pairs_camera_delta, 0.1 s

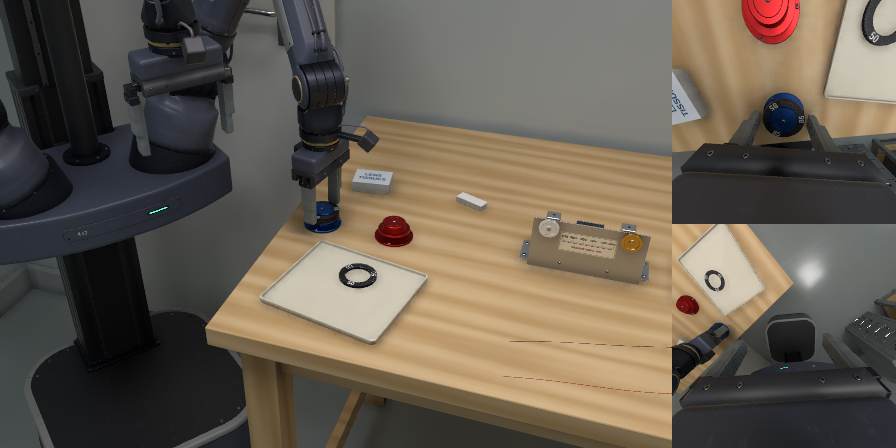R -202 -122 998, 1 84 54, -84 30 -45, 110. L -24 -31 1281, 1 84 55, -52 47 -71, 67. Camera 705, -2 -84 -54

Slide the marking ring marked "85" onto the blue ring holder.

R: position x=+0 y=+0 z=+0 rotation rx=+0.0 ry=+0.0 rz=-0.1 | L: position x=+0 y=+0 z=+0 rotation rx=+0.0 ry=+0.0 rz=-0.1 grip=+7
